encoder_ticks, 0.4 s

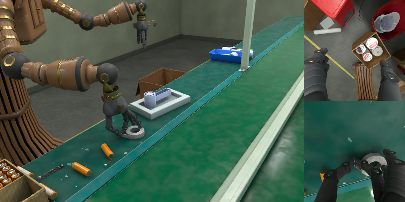R joints 16 43 68 41 -85 -46, 517 -591 774, 9 -2 -100, 85 52 7, 0, tips 0 -7 144, 23 77 145, 0 6 146, -23 78 145. L joints 50 0 58 0 -108 90, 699 237 910, 0 0 -100, 0 -100 0, 126, tips 0 76 145, 23 -74 147, 0 -74 147, -23 -74 147. Torso joints 762. Camera 548 -1466 1307, 10 90 -43, 99 -13 -5
2228,2539,2826,2520,1084,1529,0,0,-7,144,23,77,145,0,6,146,-23,78,145,2616,2048,2708,2048,819,3072,126,0,76,145,23,-74,147,0,-74,147,-23,-74,147,762

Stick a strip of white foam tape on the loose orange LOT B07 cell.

2279,2499,2794,2420,1017,1529,0,0,14,131,23,78,145,0,-28,123,-23,78,145,2618,2047,2703,2047,822,3072,126,0,76,145,23,-74,147,0,-74,147,-23,-74,147,762
